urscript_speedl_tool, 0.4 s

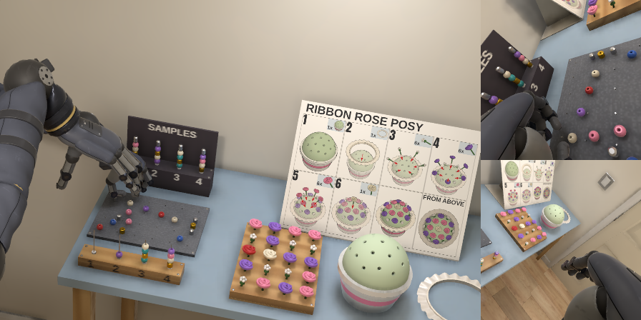R -150 800 1088, 0 100 0, 98 0 17, 96, tips 15 -12 123, 21 106 124, 4 106 125, -13 107 122, -28 104 102. L -134 1132 1498, 0 100 0, -90 0 -43, 8, tips 18 -30 106, 18 -64 107, 6 -43 74, -10 -41 66, -21 -39 60. Camera 1162, 6 56 83, 99 -11 0

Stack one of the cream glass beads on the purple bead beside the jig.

speedl(in_tool([0.000, 0.000, 0.000, 0.00, 0.00, 0.00]), a=5) # right
rq_move(0) # right
set_thumb([0.000, 0.000, 0.000]) # right
set_index([0.000, 0.000, 0.000]) # right
set_middle([0.000, 0.000, 0.000]) # right
set_ring([0.000, 0.000, 0.000]) # right
set_little([0.000, 0.000, 0.000]) # right
speedl(in_tool([0.009, -0.006, 0.043, 0.00, 0.00, 0.00]), a=5) # left
rq_move(232) # left
set_thumb([0.000, 0.000, 0.000]) # left
set_index([0.000, 0.000, 0.000]) # left
set_middle([0.000, 0.000, 0.000]) # left
set_ring([0.000, 0.000, 0.000]) # left
set_little([0.000, 0.000, 0.000]) # left
